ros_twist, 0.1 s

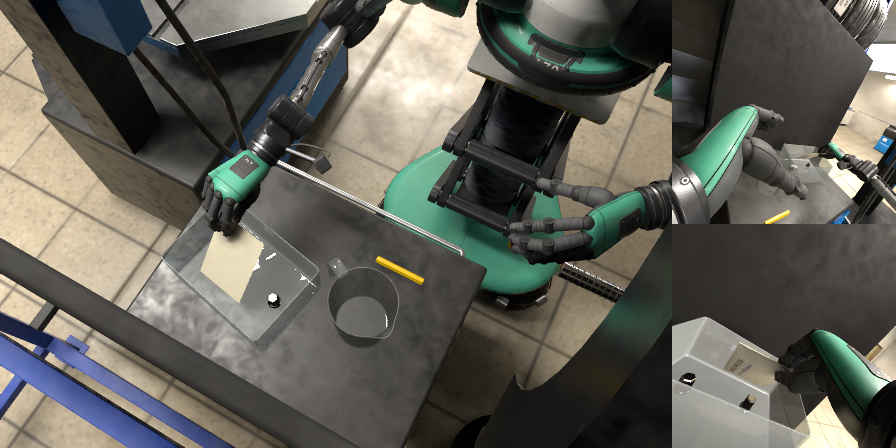R 588 -371 888, 59 -8 -80, 78 -19 59, 0, tips 15 43 124, 21 52 125, 4 54 125, -12 44 119, -27 51 109. L 418 67 1097, 8 -92 -39, -93 7 -36, 96, tips 15 12 123, 21 -106 124, 4 -106 125, -13 -107 122, -28 -104 102. Camera 830 8 1826, -33 -21 -92, -48 88 -3

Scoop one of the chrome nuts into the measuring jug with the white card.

right_twist: {linear: {x: -0.018, y: 0.022, z: 0.063}, angular: {x: 0.00, y: 0.00, z: 0.00}}
right_gripper: {position: 0.000}
right_thumb: {thumb_x: 0.000, thumb_y: 0.000, thumb_z: 0.000}
right_index: {index_x: 0.000, index_y: -0.006, index_z: -0.009}
right_middle: {middle_x: 0.000, middle_y: 0.000, middle_z: 0.000}
right_ring: {ring_x: 0.000, ring_y: 0.000, ring_z: 0.000}
right_little: {little_x: 0.000, little_y: 0.000, little_z: 0.000}
left_twist: {linear: {x: 0.000, y: 0.000, z: 0.000}, angular: {x: 0.00, y: 0.00, z: 0.00}}
left_gripper: {position: 0.096}
left_thumb: {thumb_x: 0.000, thumb_y: 0.000, thumb_z: 0.000}
left_index: {index_x: 0.000, index_y: 0.000, index_z: 0.000}
left_middle: {middle_x: 0.000, middle_y: 0.000, middle_z: 0.000}
left_ring: {ring_x: 0.000, ring_y: 0.000, ring_z: 0.000}
left_little: {little_x: 0.000, little_y: 0.000, little_z: 0.000}
